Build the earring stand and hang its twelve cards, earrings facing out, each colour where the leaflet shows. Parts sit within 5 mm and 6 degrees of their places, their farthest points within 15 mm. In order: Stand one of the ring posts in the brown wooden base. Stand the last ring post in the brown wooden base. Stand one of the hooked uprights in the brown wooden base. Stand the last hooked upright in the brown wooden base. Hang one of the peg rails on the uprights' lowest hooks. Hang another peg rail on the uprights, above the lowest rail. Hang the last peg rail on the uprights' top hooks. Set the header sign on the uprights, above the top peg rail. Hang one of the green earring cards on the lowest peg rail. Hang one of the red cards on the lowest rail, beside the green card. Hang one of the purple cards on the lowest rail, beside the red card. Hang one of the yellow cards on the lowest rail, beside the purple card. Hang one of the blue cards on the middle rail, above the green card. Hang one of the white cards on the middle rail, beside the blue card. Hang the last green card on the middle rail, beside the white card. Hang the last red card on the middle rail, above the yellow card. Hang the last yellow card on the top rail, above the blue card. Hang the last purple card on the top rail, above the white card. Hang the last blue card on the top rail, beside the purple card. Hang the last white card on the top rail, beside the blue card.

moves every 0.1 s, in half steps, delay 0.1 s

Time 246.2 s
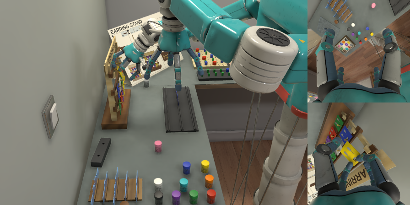C532 R464640531437577508424436511071t500442623i501500618m500527623r470500623e549615575 L511597435500600500490500600126t500573623i573500623m500427623r427500623e548559375

R498500500503502514500
R498500500503502514500
R498502498503502514500
R498500498503502514500
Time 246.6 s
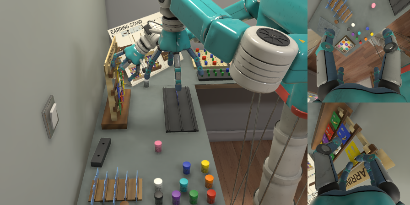C532 R463641531431571510429430510072t500442623i501500618m500528623r470500623e550616575 L511597435500600500490500600126t500573623i573500623m500427623r427500623e548559375

R498500500503502514500
R500498500502500512500
hold
R502498500500500502500
